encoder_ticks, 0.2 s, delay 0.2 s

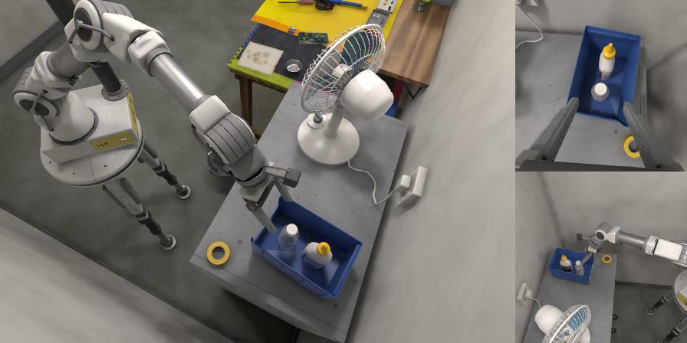R joints -68 49 -50 65 46 57 157, 531 482 211, 32 30 -90, 68 -73 0, 69. Torso joints 315. Camera 702 364 810, -42 16 -89, 33 94 1
1271,2600,1475,2782,2569,2699,3834,69,315

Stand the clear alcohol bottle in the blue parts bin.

1266,2579,1469,2779,2556,2719,3836,80,314
